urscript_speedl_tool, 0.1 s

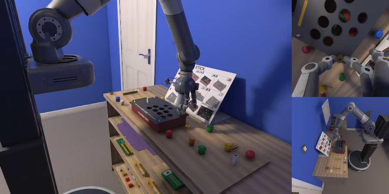R 190 382 799, 0 100 0, 54 0 84, 18, tips 0 -23 175, 30 95 176, 0 18 177, -30 95 176. Base. Camera 477, 0 36 93, 100 -1 0

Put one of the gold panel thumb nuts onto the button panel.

speedl(in_tool([-0.003, 0.002, -0.007, 0.08, -0.01, 2.14]), a=5)
rq_move(249)
set_thumb([0.000, 0.000, 0.000])
set_index([0.000, 0.000, 0.000])
set_middle([0.000, 0.000, 0.000])
set_ring([0.000, 0.000, 0.000])
set_base([0.000, 0.000, 0.00])
